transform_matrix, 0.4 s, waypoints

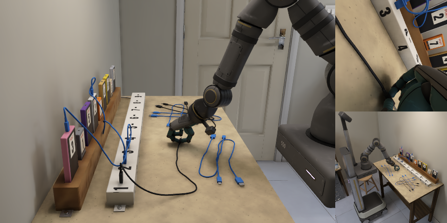R 444 -200 823, -6 -35 -93, 97 -22 3, 0, tips 14 30 90, 15 47 91, 5 36 55. Base. Camera 522 712 1243, -4 -94 -33, -100 4 1
matrix: 0.218 0.974 -0.056 0.444 0.908 -0.224 -0.355 -0.200 -0.358 0.027 -0.933 0.823; gripper: 0.000; thumb: 0.014 0.030 0.090; index: 0.015 0.047 0.091; middle: 0.005 0.036 0.055
base: 0.000 0.000 0.000

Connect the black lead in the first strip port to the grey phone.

matrix: 0.502 0.855 0.128 0.471 0.857 -0.472 -0.209 -0.163 -0.118 0.214 -0.970 0.892; gripper: 0.001; thumb: 0.016 0.035 0.088; index: 0.016 0.043 0.089; middle: 0.005 0.037 0.053
base: 0.000 0.001 0.001
